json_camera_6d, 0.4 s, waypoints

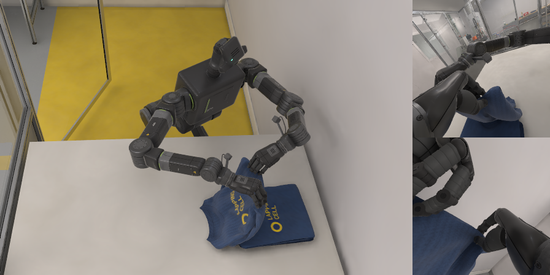R 205 235 1658, 51 77 39, 78 -23 -58, 3, tips 17 35 125, 22 53 127, 9 53 128, -13 48 122, -28 49 110. L 181 114 1758, -47 59 65, 69 -21 69, 2, tips 14 -35 125, 21 -53 126, 1 -50 126, -12 -48 121, -27 -49 109. Base. Camera 2465, 8 -65 -76
{"right": {"position": [0.205, 0.235, 1.658], "rotation": [0.362, -0.598, 0.715, 0.780, -0.225, -0.583], "gripper": 0.003, "thumb": [0.017, 0.035, 0.125], "index": [0.022, 0.053, 0.127], "middle": [0.009, 0.053, 0.128], "ring": [-0.013, 0.048, 0.122], "little": [-0.028, 0.049, 0.110]}, "left": {"position": [0.181, 0.114, 1.758], "rotation": [-0.545, -0.779, 0.310, 0.691, -0.208, 0.692], "gripper": 0.002, "thumb": [0.014, -0.035, 0.125], "index": [0.021, -0.053, 0.126], "middle": [0.001, -0.050, 0.126], "ring": [-0.012, -0.048, 0.121], "little": [-0.027, -0.049, 0.109]}, "base": [0.000, 0.000, 0.000]}

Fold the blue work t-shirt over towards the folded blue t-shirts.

{"right": {"position": [0.203, 0.235, 1.657], "rotation": [0.366, -0.593, 0.717, 0.782, -0.222, -0.582], "gripper": 0.000, "thumb": [0.020, 0.070, 0.108], "index": [0.019, 0.030, 0.116], "middle": [0.005, 0.039, 0.120], "ring": [-0.013, 0.047, 0.122], "little": [-0.028, 0.049, 0.110]}, "left": {"position": [0.178, 0.114, 1.757], "rotation": [-0.545, -0.779, 0.310, 0.691, -0.208, 0.692], "gripper": 0.000, "thumb": [0.019, -0.071, 0.107], "index": [0.019, -0.029, 0.115], "middle": [0.004, -0.040, 0.120], "ring": [-0.011, -0.045, 0.120], "little": [-0.027, -0.050, 0.109]}, "base": [0.000, 0.001, 0.001]}
